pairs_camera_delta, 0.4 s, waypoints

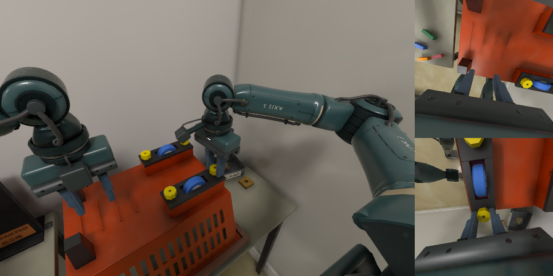R 20 81 490, -1 83 56, -66 -42 62, 27. L -213 119 348, 0 82 57, 82 -33 47, 42. Base. Camera 662, 0 -82 -57

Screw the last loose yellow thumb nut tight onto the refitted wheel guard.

R: position x=+1 y=+0 z=+0 rotation rx=-0.4 ry=+27.5 rz=+18.3 grip=+15 | L: position x=+0 y=+0 z=+0 | base forward=+0 left=+0 turn_left=+0.0
